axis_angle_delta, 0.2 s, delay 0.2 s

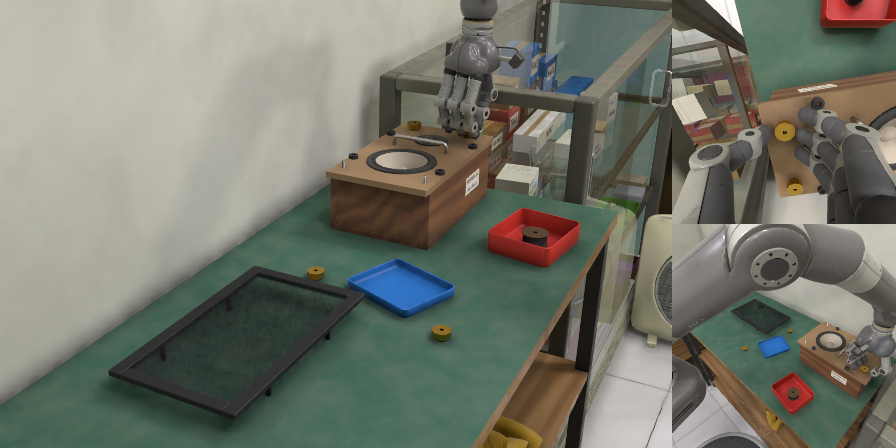R 524 -459 155, 2 3 -100, 46 89 4, 33, tips 0 -29 176, 30 27 178, 0 27 178, -30 27 178. Base. Camera 378 1218 683, 22 -88 -41, -97 -24 -1

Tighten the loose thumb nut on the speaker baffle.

position: 0.0 0.0 -0.6; rotation: 0.00 0.00 1.00 8.0; gripper: 3.3; thumb: 0.0 0.0 0.0; index: 0.0 0.0 0.0; middle: 0.0 -0.1 0.0; ring: 0.0 0.0 0.0
base: 0.0 0.0 0.0
